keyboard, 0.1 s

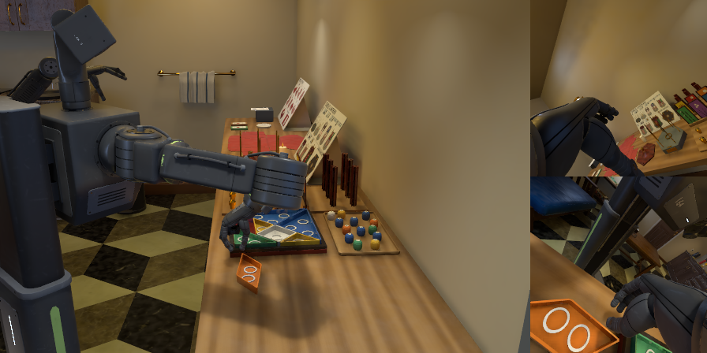R -76 541 1094, 4 100 0, -100 4 8, 14, tips 12 26 105, 20 52 105, 5 53 105, -8 34 55, -18 33 50. L -512 206 1613, 57 76 30, -68 65 -35, 81, tips 13 10 103, 18 -89 104, 3 -90 105, -11 -90 102, -24 -88 86. Base. Camera 606, 0 31 95, 100 0 0

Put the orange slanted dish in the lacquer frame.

R> s1 L> s1 B -11 -10 0.0
